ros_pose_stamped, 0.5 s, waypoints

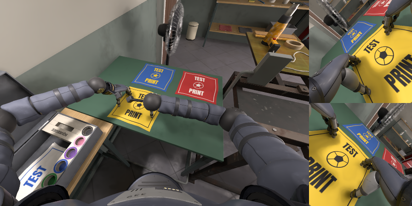R 511 6 14, 1 0 -100, 99 -17 1, 89, tips 15 -5 124, 21 99 125, 4 99 125, -13 99 121, -27 98 106. L 579 185 15, 0 0 -100, -85 53 -1, 89, tips 15 5 125, 21 -99 125, 4 -99 125, -13 -99 122, -28 -99 105. Base. Head 0 52. Camera 125 0 559, 62 0 -79, 0 -100 0
right_pose: {position: {x: 0.5106, y: 0.0060, z: 0.0144}, orientation: {x: 0.764, y: 0.645, z: 0.002, w: 0.003}}
right_gripper: {position: 0.0888}
right_thumb: {thumb_x: 0.0148, thumb_y: -0.0051, thumb_z: 0.1243}
right_index: {index_x: 0.0210, index_y: 0.0986, index_z: 0.1254}
right_middle: {middle_x: 0.0040, middle_y: 0.0987, middle_z: 0.1249}
right_ring: {ring_x: -0.0127, ring_y: 0.0989, ring_z: 0.1212}
right_little: {little_x: -0.0275, little_y: 0.0978, little_z: 0.1057}
left_pose: {position: {x: 0.5785, y: 0.1850, z: 0.0151}, orientation: {x: -0.487, y: 0.873, z: -0.002, w: 0.001}}
left_gripper: {position: 0.0887}
left_thumb: {thumb_x: 0.0148, thumb_y: 0.0050, thumb_z: 0.1246}
left_index: {index_x: 0.0211, index_y: -0.0987, index_z: 0.1252}
left_middle: {middle_x: 0.0042, middle_y: -0.0987, middle_z: 0.1255}
left_ring: {ring_x: -0.0126, ring_y: -0.0988, ring_z: 0.1216}
left_little: {little_x: -0.0276, little_y: -0.0986, little_z: 0.1054}
base: {forward: 0.0000, left: 0.0000, turn_left: 0.000}
head: {pan: 0.000, tilt: 0.907}

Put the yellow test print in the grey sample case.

right_pose: {position: {x: 0.5107, y: 0.0052, z: 0.0121}, orientation: {x: 0.763, y: 0.646, z: 0.001, w: 0.002}}
right_gripper: {position: 0.0660}
right_thumb: {thumb_x: 0.0150, thumb_y: 0.0069, thumb_z: 0.1243}
right_index: {index_x: 0.0210, index_y: 0.0866, index_z: 0.1254}
right_middle: {middle_x: 0.0041, middle_y: 0.0858, middle_z: 0.1258}
right_ring: {ring_x: -0.0127, ring_y: 0.0854, ring_z: 0.1212}
right_little: {little_x: -0.0275, little_y: 0.0864, little_z: 0.1089}
left_pose: {position: {x: 0.5776, y: 0.1852, z: 0.0122}, orientation: {x: -0.487, y: 0.873, z: 0.000, w: 0.000}}
left_gripper: {position: 0.0669}
left_thumb: {thumb_x: 0.0146, thumb_y: -0.0060, thumb_z: 0.1246}
left_index: {index_x: 0.0211, index_y: -0.0857, index_z: 0.1252}
left_middle: {middle_x: 0.0041, middle_y: -0.0868, middle_z: 0.1253}
left_ring: {ring_x: -0.0126, ring_y: -0.0864, ring_z: 0.1217}
left_little: {little_x: -0.0276, little_y: -0.0886, little_z: 0.1094}
head: {pan: -0.003, tilt: 0.907}
